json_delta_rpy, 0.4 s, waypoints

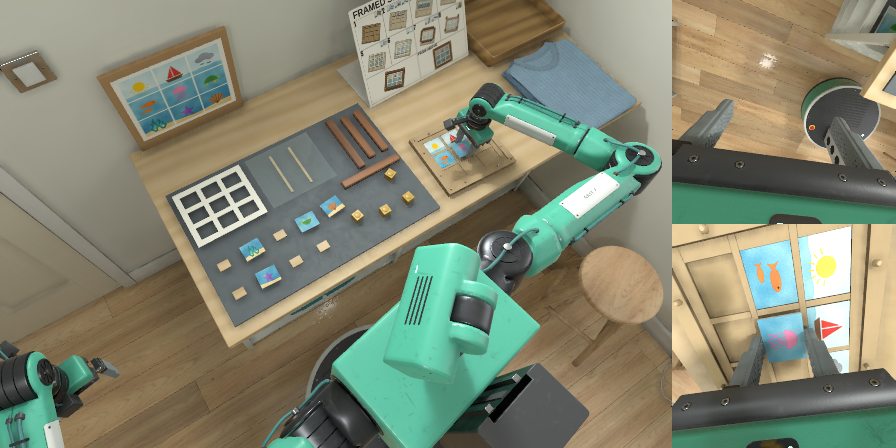R 384 -604 36, 1 -1 -100, 97 -23 1, 46. L 423 521 267, 0 0 -100, 0 -100 0, 110. Base. Camera 75 247 1188, 29 -30 -91, -67 -74 3

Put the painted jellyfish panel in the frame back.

{"right": {"position": {"x": 0.0, "y": 1.4, "z": -4.3}, "rotation": {"roll": 1.1, "pitch": 0.9, "yaw": 0.5}, "grip": 0.40}, "left": {"position": {"x": 0.0, "y": 0.2, "z": -0.1}}, "base": {"forward": 0.1, "left": 0.8, "turn_left": 0.0}}
